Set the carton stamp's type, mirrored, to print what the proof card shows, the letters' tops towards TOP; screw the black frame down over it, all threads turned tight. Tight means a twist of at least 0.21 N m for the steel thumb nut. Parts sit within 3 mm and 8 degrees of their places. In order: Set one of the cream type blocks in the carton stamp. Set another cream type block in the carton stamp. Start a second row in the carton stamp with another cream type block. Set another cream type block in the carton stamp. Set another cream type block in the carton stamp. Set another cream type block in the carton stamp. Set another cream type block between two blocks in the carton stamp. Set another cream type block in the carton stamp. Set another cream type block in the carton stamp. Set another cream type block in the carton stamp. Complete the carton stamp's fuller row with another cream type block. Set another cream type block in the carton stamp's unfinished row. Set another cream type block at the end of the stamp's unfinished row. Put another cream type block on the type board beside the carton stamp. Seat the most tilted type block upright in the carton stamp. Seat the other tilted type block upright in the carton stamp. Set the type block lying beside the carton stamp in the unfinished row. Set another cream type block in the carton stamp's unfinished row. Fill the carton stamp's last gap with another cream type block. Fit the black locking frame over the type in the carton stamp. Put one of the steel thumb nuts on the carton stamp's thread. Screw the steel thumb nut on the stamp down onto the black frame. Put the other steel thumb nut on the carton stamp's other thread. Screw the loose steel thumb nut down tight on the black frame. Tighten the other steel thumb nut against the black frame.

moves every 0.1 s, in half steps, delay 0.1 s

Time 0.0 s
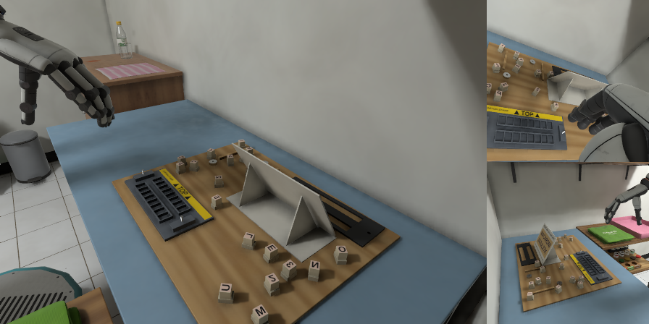C530 R409562398500600499599501511136t521485675i530648677m506649678r482650673l460647646e278470399

hold
B501499504
B504497515
R500500498 B509495529
B514492543
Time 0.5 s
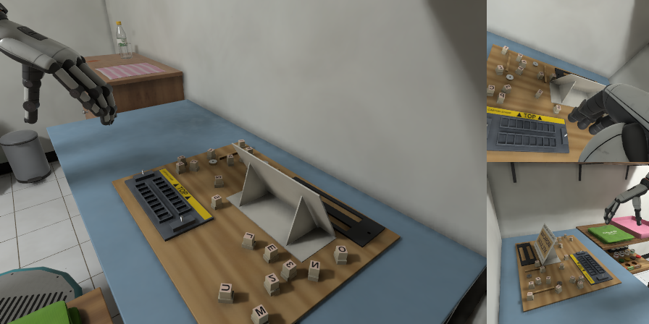C530 R411562403500600500599500515136t521484675i530648677m506649678r482650673l460647646e280470398

R502500500 B517490555
B519489564
B520489568
B522488572
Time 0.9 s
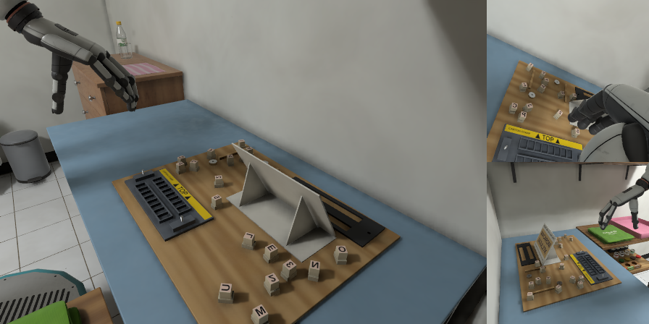C530 R416562425500600499594501534136t521484675i530648677m506649678r482650673l460647646e289470395

B521488570
B520489566
B518490560
B515492549
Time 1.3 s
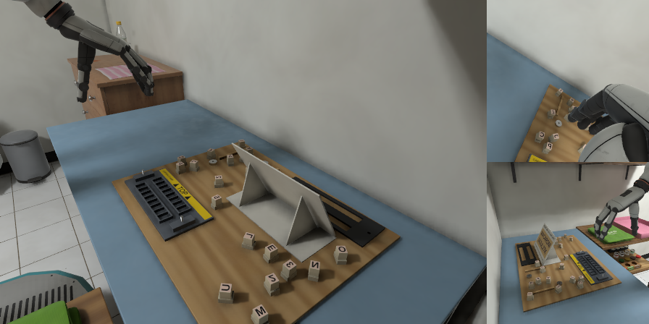C530 R417562449500600499585501552136t521484675i530648677m506649678r482650673l460647646e298470395

B511494536
B506496523
hold
hold
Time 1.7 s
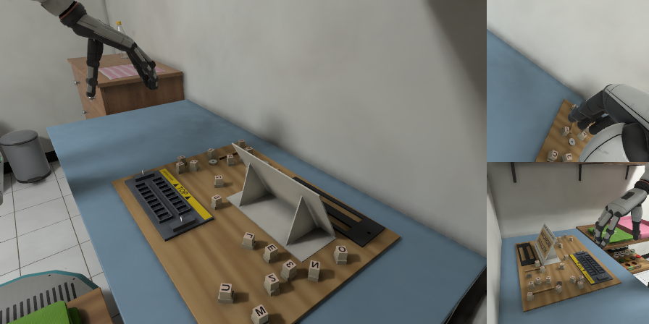C530 R416562458500600499581501558136t521484675i530648677m506649678r482650673l460647646e301470395

hold
hold
hold
B501495500
B505484500
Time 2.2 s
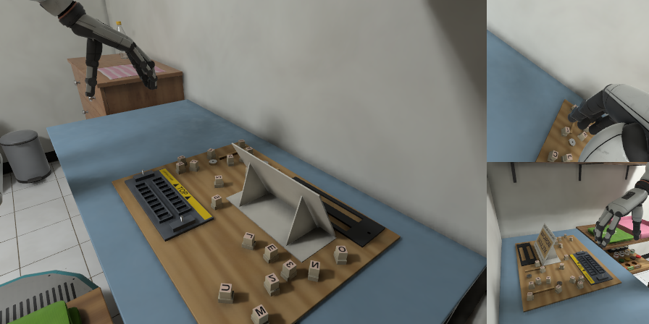C530 R416562458500600499581501558136t521484675i530648677m506649678r482650673l460647646e302470394

B510469500
B514457500
B516450500
B516450500
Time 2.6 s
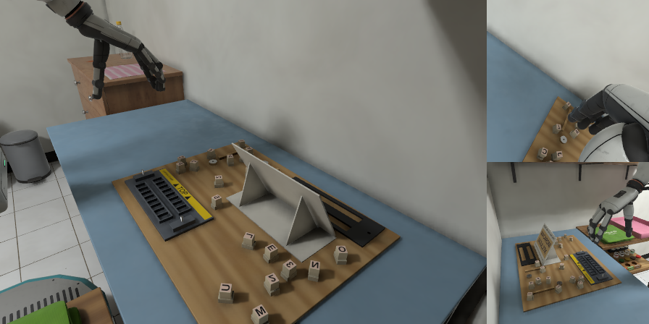C530 R428562448500600499581500558136t521484675i530648677m506649678r482650673l460647646e316470383

B514456500
B511467499
B507481499
hold
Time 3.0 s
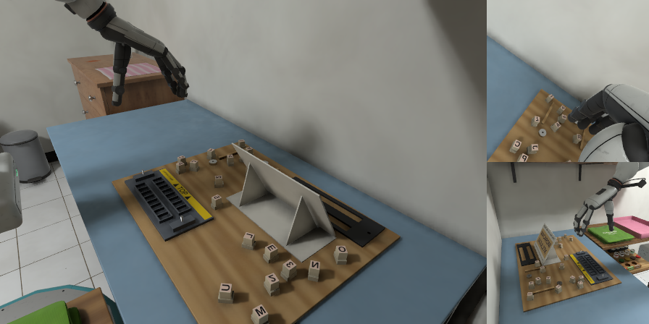C530 R444562437499600500581501558136t521484675i530648677m506649678r482650673l460647646e329470374

hold
hold
hold
hold
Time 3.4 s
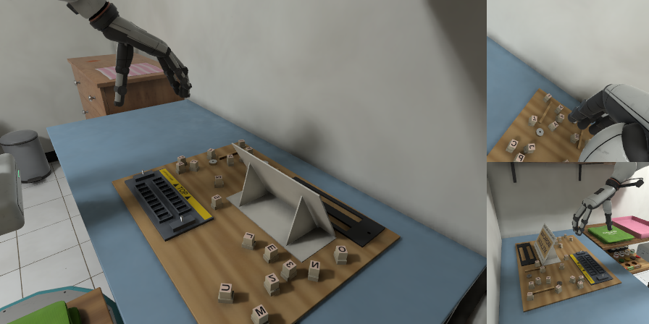C530 R443562438500600499581501558136t521484675i530648677m506649678r482650673l460647646e329470374

Rm500499500
Ri498500500m500483501r500491501l500499501
Ri495500500m500438481r500454496l502475509
Ri493500499m502419447r502414462l507431500
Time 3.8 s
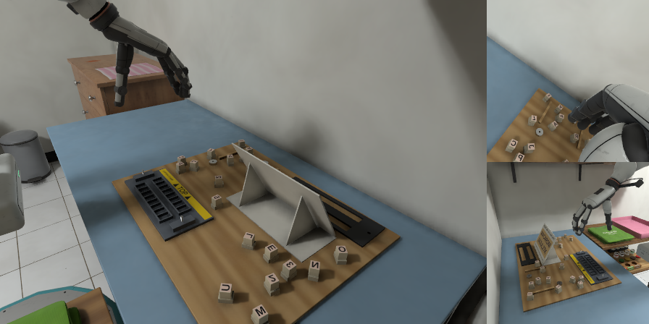C530 R443562437500600499581501558136t521485675i529648677m506638678r482644673l460646647e329470374

Ri494500499m503438436r503424433l510412463
Rm503475453r503460430l507440435
Rr501491460l502479442
Rm501499491r501499486l500500472
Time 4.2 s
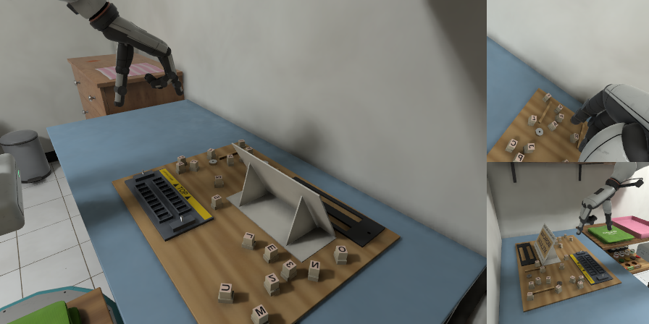C530 R443562437500600499581501558100t521484675i522648676m509562613r485558602l470554601e329470374

Rm500500494r500500497l501500496
Rt500501500i500495501r500500497l501500497
R509500499500508500500t500506501i500486502r500500498
R524502499500520500500t500511501i500482502
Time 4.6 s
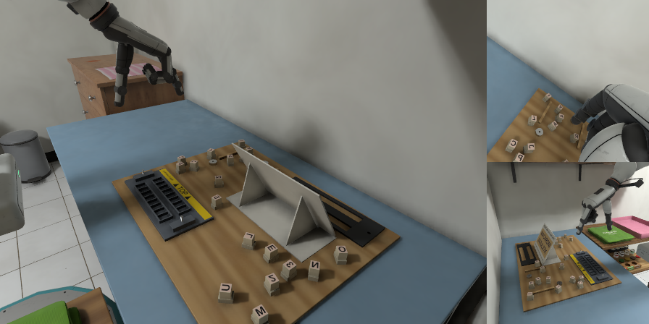C530 R443562437500600499582501557097t522485675i522645677m509562606r486557595l470555587e329470374

R537506498499532502500t500515501i500484501
R548508497497540501500t500513500i500487500
R557506497496546500500t500512500i500488500
R560506496496550500500t499513500i499488500
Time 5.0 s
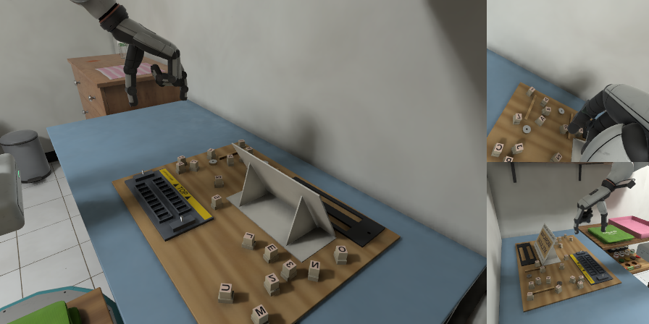C530 R453563437498600499594502534070t522502677i522624678m509562606r486557594l470555585e338469378

R563506497497552501500t499513500i499488500
R572508496496558500500t500512500i500488500
R577510496496564500500t500511500i500488500
R579510495496566500500t500510500i500489500
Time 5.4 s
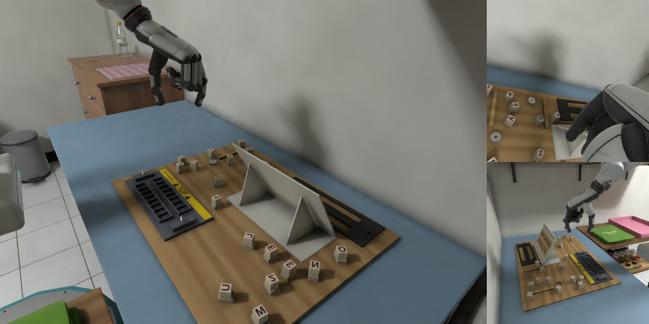C530 R467565436496600498600504493047t521517677i521609678m509562606r486557594l470555585e354470387

R579510495496566500500t500510500i500495500
R579510495497566501500t500510500i500496500
R579510495497564503500t501500500i500497500
R576510493497562503500t501507499i501488498m500500498r500501498l500501498
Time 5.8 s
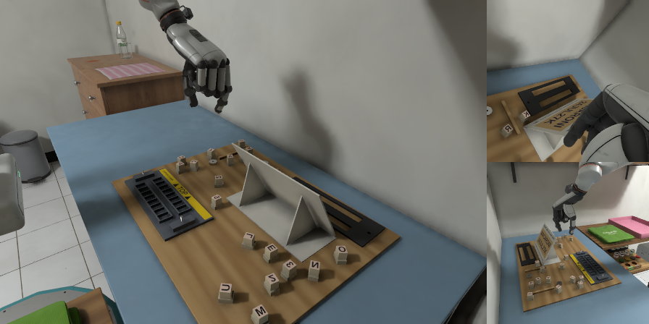C530 R485567435493600500584506446031t521529677i521601678m509562605r486557594l470555585e375479399

R571510494497560501500t500502500i500499500m500500501r500501500l501500500
R562508494499552502500t500504500m500500501
R553506495499544502500t500504500i500499500m500500501l501500500
R548506493499540502500t500502500i500502500l500500501
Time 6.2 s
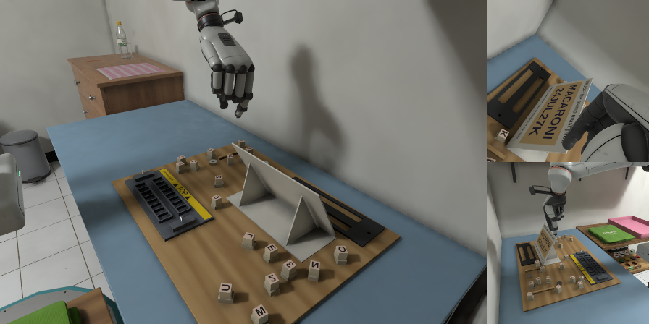C530 R500568434492600502554506416027t522532676i522598678m509562606r486557594l470555585e395495409

R538506496499532502500l499500500
R525504497499522502500i499503500l500500501
R509500499500510500500r500499500l501500500
Rl501500500
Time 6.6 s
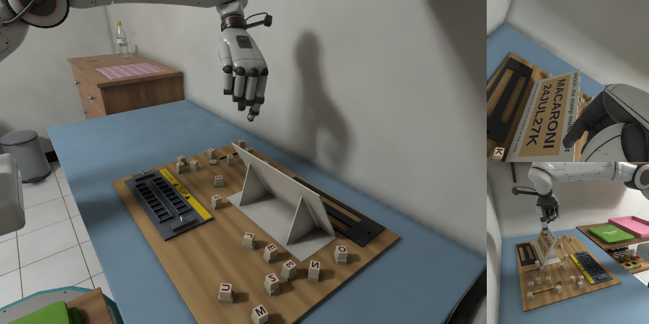C530 R508570434492600503534506406025t522534676i522599678m509562605r486558594l469555585e405508413

R498498499
hold
R493498495502502501500
R479494483504506500500
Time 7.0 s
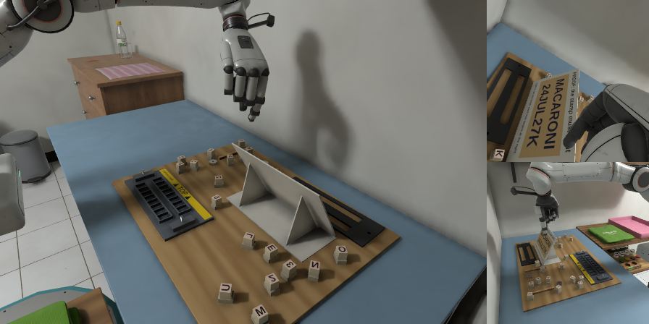C530 R507570434492600504534506406025t522534676i521599678m509562605r486557594l470555585e405508413

R459488467504512500500
R436482449506518500500
R417480437509522499500
R406478429510524497500
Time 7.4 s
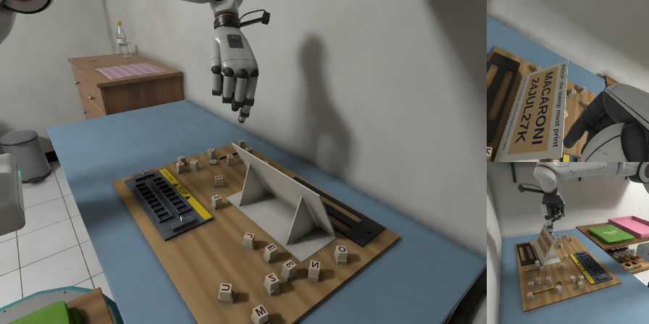C530 R497568426493599509524511403025t522534676i521599678m509562605r486557594l470555585e393492404

R402478427509526499500
R402478427508526501500
R404478428508526501500
R407478431509526499500
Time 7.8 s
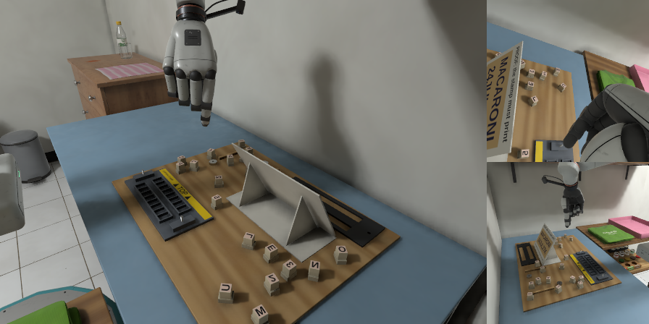C530 R476563411498598518505518402025t522534676i521599678m509562605r486557594l470555585e373477392

R415482437506524500500
R437486454504516501500
R460490471502510501500
R482494486
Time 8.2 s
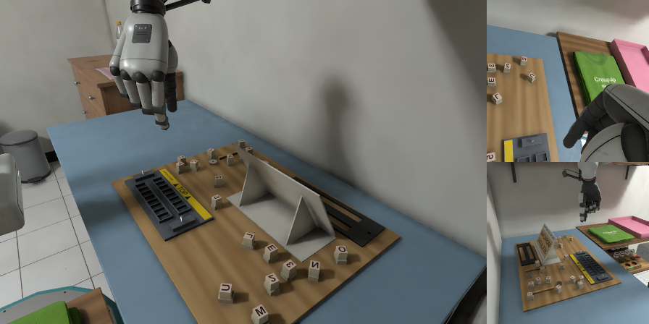C530 R461560399504597524491524403025t522534676i521599678m509562605r486557594l470555585e359471385

R495498496
hold
R500500500
hold
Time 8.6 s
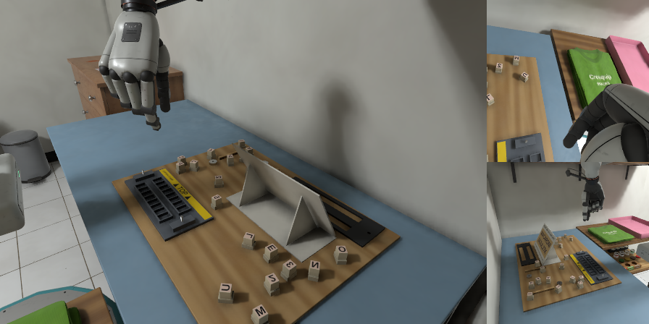C530 R459560398504597524490524403025t522534676i521599678m509562605r486557594l470555585e359471385

hold
R498498499
R498496499
hold
R498498499
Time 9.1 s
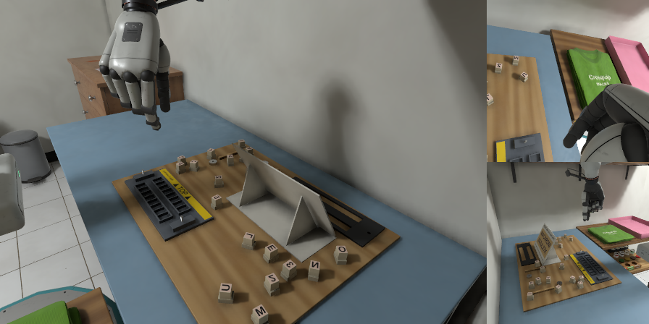C530 R459559398503597523490524403025t522534676i521599678m509562605r486557594l470555585e359471385

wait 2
R506502491497496501500
R515506478493488502500
R529514460487478499500
R543520440480466496500
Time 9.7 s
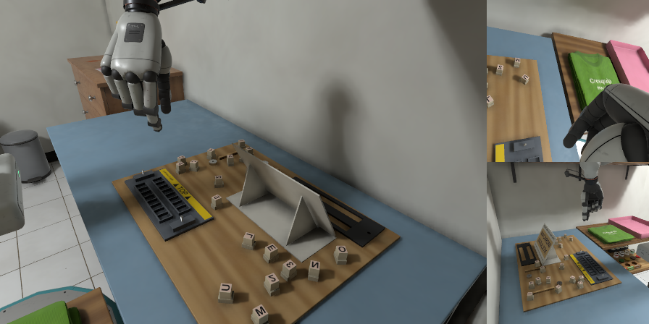C530 R462561395501598520496520402025t522534676i521599678m509562605r486557594l470555585e361472385

R553526424474458494500
R560530414471452493500
R561530410468450488500
R559530409470450484500
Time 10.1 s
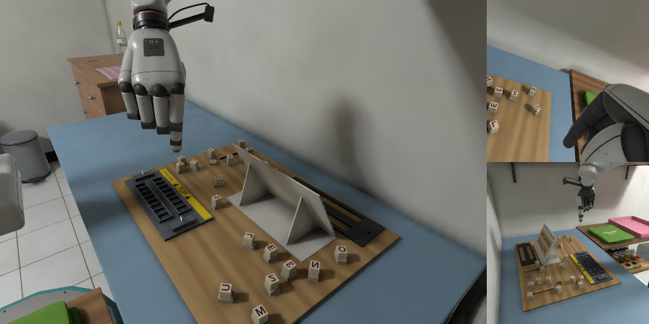C530 R474567377500600501530501404025t522534676i521599678m509562605r486557594l470555585e363472384

R560530408471450480500
R558532407473450476500
R551530415477454476500
R540524432483464478500
